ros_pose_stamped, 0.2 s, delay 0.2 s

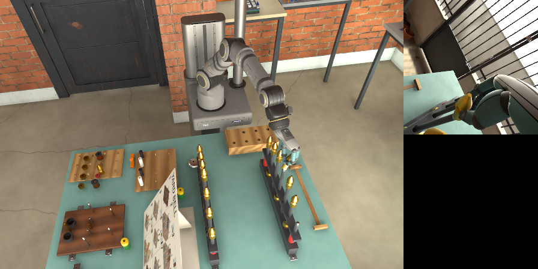R 632 181 272, 21 -9 -97, 92 36 17, 3, tips 13 30 104, 20 50 106, 5 41 101. Base. Camera 1216 -122 1070, -68 4 -73, 11 99 -5
pose: {position: {x: 0.6319, y: 0.1806, z: 0.2720}, orientation: {x: 0.566, y: 0.816, z: 0.024, w: 0.114}}
gripper: {position: 0.0031}
thumb: {thumb_x: 0.0125, thumb_y: 0.0300, thumb_z: 0.1037}
index: {index_x: 0.0197, index_y: 0.0500, index_z: 0.1057}
middle: {middle_x: 0.0045, middle_y: 0.0413, middle_z: 0.1006}
base: {forward: 0.0000, left: 0.0000, turn_left: 0.000}

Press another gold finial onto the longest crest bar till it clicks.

pose: {position: {x: 0.6321, y: 0.1807, z: 0.2708}, orientation: {x: 0.566, y: 0.817, z: 0.021, w: 0.111}}
gripper: {position: 0.0000}
thumb: {thumb_x: 0.0133, thumb_y: 0.0379, thumb_z: 0.1018}
index: {index_x: 0.0187, index_y: 0.0430, index_z: 0.1037}
middle: {middle_x: 0.0047, middle_y: 0.0434, middle_z: 0.1027}
